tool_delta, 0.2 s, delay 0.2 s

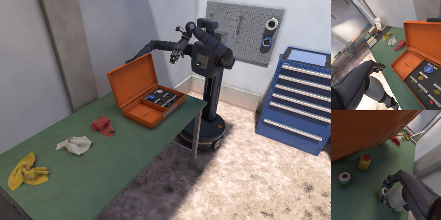R -257 954 1756, 7 100 -3, -42 0 -91, 17, tips 15 30 124, 24 63 125, 6 62 126, -10 41 57, -21 41 52. L 86 586 1439, 0 100 0, 71 0 70, 96, tips 15 12 123, 21 -106 124, 4 -106 125, -13 -107 122, -28 -104 102. Base. Camera 1803, 0 58 82, 100 -1 0

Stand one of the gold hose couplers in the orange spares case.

R507479461500500500485t500512497i499495499m499494497r499503499l500501499 L500500500 B500500500
